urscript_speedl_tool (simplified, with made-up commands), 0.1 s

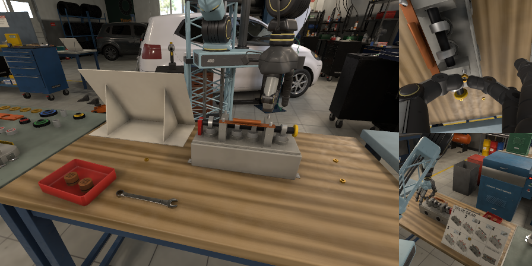R 217 211 559, 1 100 -1, 49 1 87, 5, tips 0 -16 159, 30 95 176, 0 12 160, -30 95 176. Base. Camera 394, 0 47 88, 100 0 0

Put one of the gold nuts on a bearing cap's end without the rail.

speedl(in_tool([0.002, 0.000, 0.029, 0.03, 0.01, -0.30]), a=5)
rq_move(255)
set_thumb([0.000, 0.000, 0.000])
set_index([0.000, 0.000, 0.000])
set_middle([0.000, 0.000, 0.000])
set_ring([0.000, 0.000, 0.000])
set_base([0.000, 0.000, 0.00])
